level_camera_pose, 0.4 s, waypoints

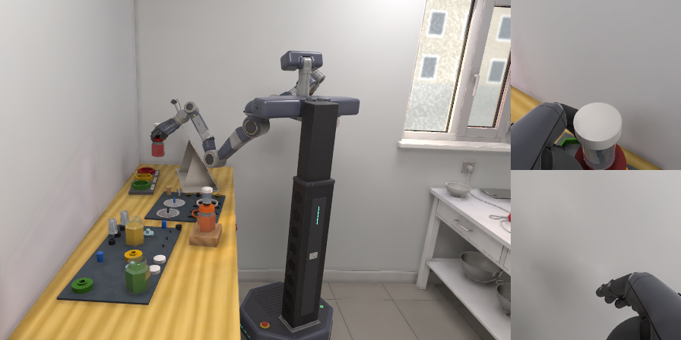R 286 337 2303, 0 100 0, -47 0 88, 96, tips 15 -12 123, 21 106 124, 4 106 125, -13 107 122, -28 104 102. L -488 483 2021, -47 82 34, 59 0 81, 52, tips 15 -13 124, 24 -80 126, 6 -81 125, -10 -43 55, -22 -42 50. Base. Camera 739, 2 30 95, 100 -6 0
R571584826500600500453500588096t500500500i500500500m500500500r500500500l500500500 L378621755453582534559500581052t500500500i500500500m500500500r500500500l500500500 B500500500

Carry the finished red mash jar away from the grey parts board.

L379622755454582534559500581037t504467492i498517497m500516496l501501501
